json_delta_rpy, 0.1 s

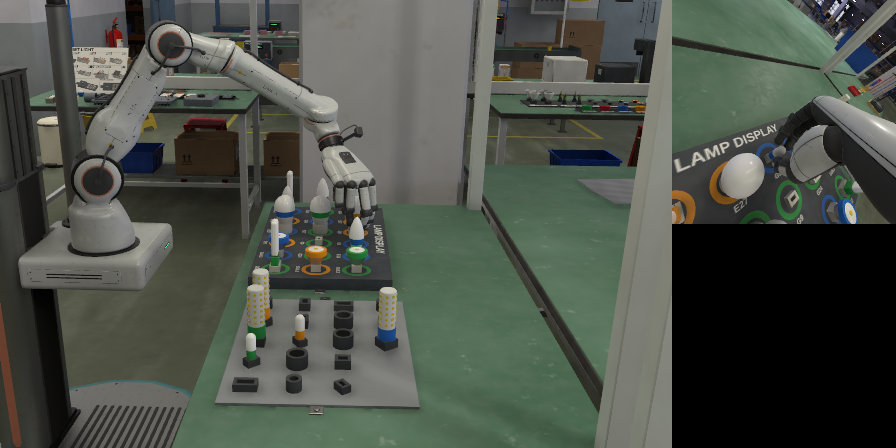R 681 91 85, 1 -2 -100, 59 -81 2, 22, tips 21 45 176, 34 89 178, 9 89 178, -14 57 87, -31 56 78. Base. Camera 679 -1632 662, -3 95 -32, 100 3 1

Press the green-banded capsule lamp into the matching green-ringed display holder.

{"arm": {"position": {"x": -1.8, "y": -6.0, "z": 17.8}, "rotation": {"roll": 0.2, "pitch": 0.0, "yaw": 0.0}, "grip": 0.20, "little": {"little_x": 0.3, "little_y": -0.5, "little_z": 1.0}}}
